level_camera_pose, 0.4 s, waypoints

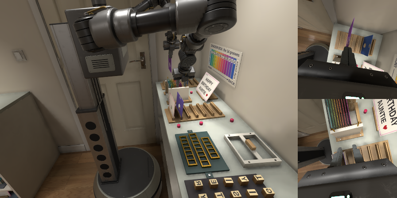R 162 348 806, -2 88 48, 100 0 5, 32. L 143 252 1135, -2 91 41, 100 0 4, 0. Base. Camera 515, -4 47 88, 100 8 0
R540587452498588548600500505032 L536563534498591541600500504000 B500500500

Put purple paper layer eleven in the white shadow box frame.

R535588424496588548600501507032 L544557501499594535600500504000
